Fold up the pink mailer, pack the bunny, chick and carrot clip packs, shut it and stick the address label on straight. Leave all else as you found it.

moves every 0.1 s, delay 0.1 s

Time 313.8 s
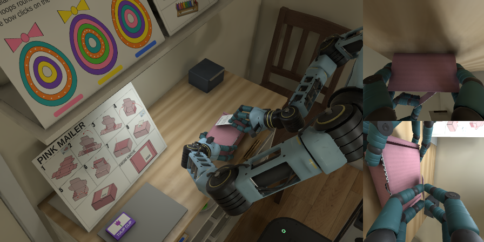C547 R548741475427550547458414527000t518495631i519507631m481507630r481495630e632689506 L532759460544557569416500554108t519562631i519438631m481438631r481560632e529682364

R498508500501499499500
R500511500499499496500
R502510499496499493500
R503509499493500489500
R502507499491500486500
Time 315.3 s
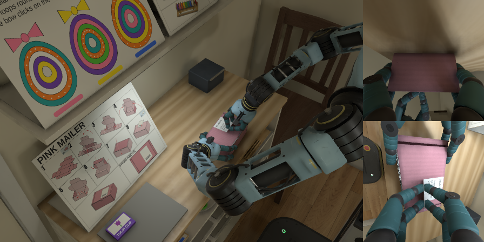C547 R546747476473595517419468550000t518495631i519507631m481507630r481495630e624682509 L532759460545557569416500554108t519562631i519439631m481438631r481561631e529682364

R496500503487500479500
R496500503487500480500t500506498r500509496e476491489
R497500502491500486500
hold
hold
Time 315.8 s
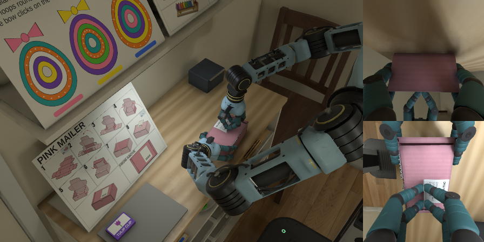C547 R545748477499600501415499552000t518495631i519507631m481507630r481495630e615679505 L532759460545557569416500554108t519562631i519438631m481438631r481561632e529682364

hold
hold
R503499499
R504498498
R505499497
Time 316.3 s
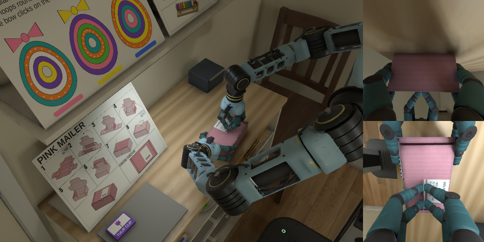C547 R545748476500600500415500552000t518495631i519507631m481507630r481495630e615679505 L532759460545557569416500554108t519562631i519438631m481438631r481561632e529682364

R505499497
hold
hold
R502500499
hold
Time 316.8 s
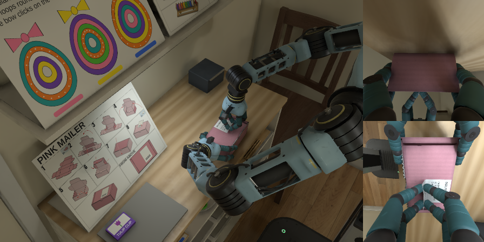C547 R546748476500600500415500552000t518495631i519507631m481507630r481495631e615679505 L532759460545557569416500554108t519562631i519438631m481438631r481560632e529682364

Li500519504r500488503
hold
L500501500t500483504i500530504m500526504r500476504
Lt500474504i500542502m500539503r500463503
L500502499i500543501m500540502r500462502
L500502499500499501500
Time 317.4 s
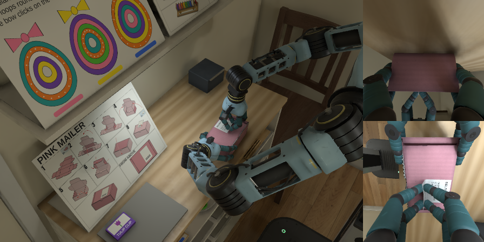C547 R546748476500600500415500552000t518495631i519507631m481507630r481495631e615679505 L532759460545557569416500554106t519561631i519439631m481439631r481559632e529682364

Lt500475503r500465502
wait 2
R502499500502500503500
R503499499506500510500
R504498498510500516500
R505498498512500520500
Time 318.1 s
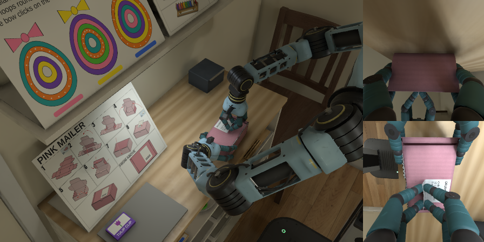C547 R546748476496600503415496552000t518495631i519507631m481507630r481495631e617679506 L532759460545557569416501554105t519561631i519440631m481440631r481559632e529682364

R505498498513500521500
R505500498513500521500
R504500498513500520500
R504500498512500520500
R504500498513500521500e512507501
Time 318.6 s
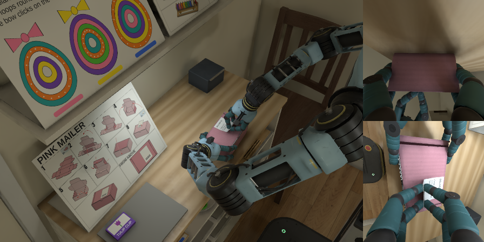C547 R547747475468592521421462548000t518495631i519507631m481507630r481495631e625682509 L532759460545557569416501554105t519561631i519440631m481440631r481560632e529682364

R504499498513500521500
R504499497513500521500 L500502500501499501500
R503499498513500521500
R503498498512500520500
R502497498512500519500
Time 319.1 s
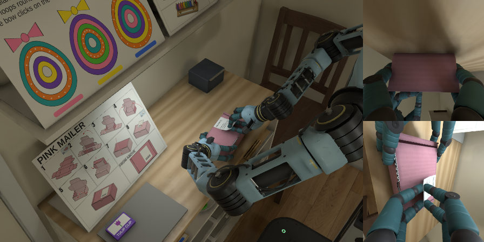C547 R548746475443574537437432538000t518495631i519506631m481507630r481495631e630686508 L532759460545557569416501554105t519561631i519440631m481440631r481560632e529683364

R501495498510500516500
R500494500507500512500t500507496m500488494r500510494
R500494501505500508500 Li500543501r500466502
R499494501504500506500
R499493501503500504500e497498501
